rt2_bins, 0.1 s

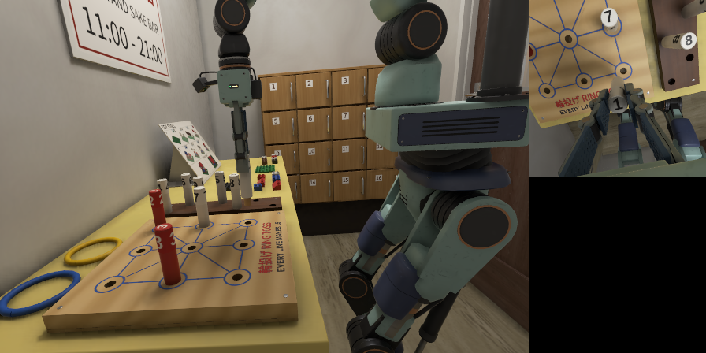R 393 140 152, 1 0 -100, 17 -99 0, 25. Base. Camera 232 685 255, 20 -95 -24, -98 -19 -8

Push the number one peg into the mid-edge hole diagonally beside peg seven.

0 126 145 124 128 129 128 255 128 128 128
